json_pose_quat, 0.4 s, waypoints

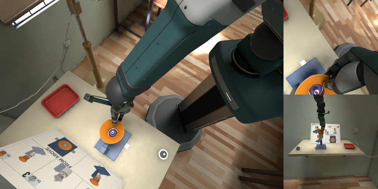R 545 90 216, 32 51 -80, -43 -67 -60, 0, tips 15 41 124, 21 55 125, 4 55 125. Base. Camera 531 220 787, -18 -36 -92, -97 20 11
{"arm": {"position": [0.545, 0.090, 0.216], "rotation": [0.304, -0.911, 0.265, -0.087], "gripper": 0.000, "thumb": [0.015, 0.041, 0.124], "index": [0.021, 0.055, 0.125], "middle": [0.004, 0.055, 0.125]}, "base": [0.000, 0.000, 0.000]}

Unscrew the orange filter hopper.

{"arm": {"position": [0.578, 0.089, 0.216], "rotation": [0.311, -0.934, -0.165, 0.054], "thumb": [0.017, 0.059, 0.117], "index": [0.020, 0.043, 0.120], "middle": [0.004, 0.048, 0.122]}}
